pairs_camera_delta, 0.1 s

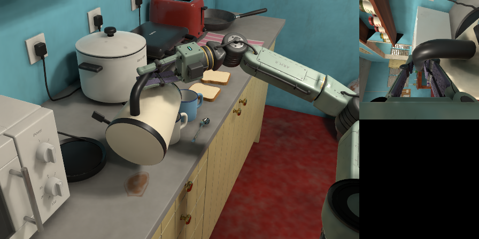R -83 -106 900, -90 31 -29, 3 73 69, 22. Camera 681, 2 -84 -54

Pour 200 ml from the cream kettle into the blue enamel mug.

position x=-7 y=+26 z=-13 rotation rx=+6.7 ry=+0.8 rz=-2.0 grip=-22
